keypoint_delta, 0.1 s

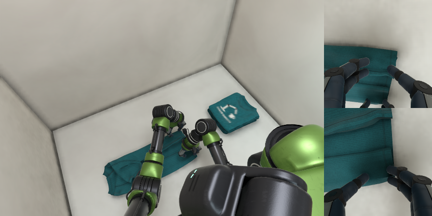R 103 1068 462, 2 100 0, 92 -2 40, 34, tips 0 -26 146, 12 25 147, -12 25 147. L 33 1042 580, -2 100 -1, 88 2 47, 34, tips 0 26 145, 12 -25 147, -12 -25 147. Base. Camera 1107, -3 82 58, 100 4 0

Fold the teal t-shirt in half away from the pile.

R500512500496501499504501502t500501500i500500500m500500500 L511526505505501501497500497t500500500i500500500m500500500 B500500500
